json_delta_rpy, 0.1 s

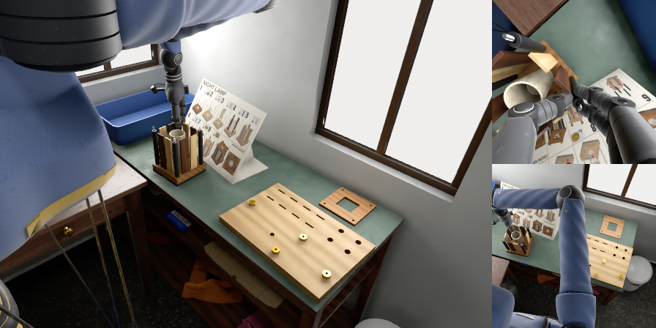R 738 226 945, 9 3 -100, 79 61 9, 2, tips 0 -12 176, 15 9 178, -15 14 177. Camera -178 -670 1611, 70 44 -56, 56 -83 5

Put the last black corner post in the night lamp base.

{"arm": {"grip": 0.02, "thumb": {"thumb_x": 0.0, "thumb_y": -1.1, "thumb_z": 0.1}, "index": {"index_x": 0.0, "index_y": 3.1, "index_z": 0.1}, "middle": {"middle_x": 0.0, "middle_y": 2.2, "middle_z": 0.1}}}
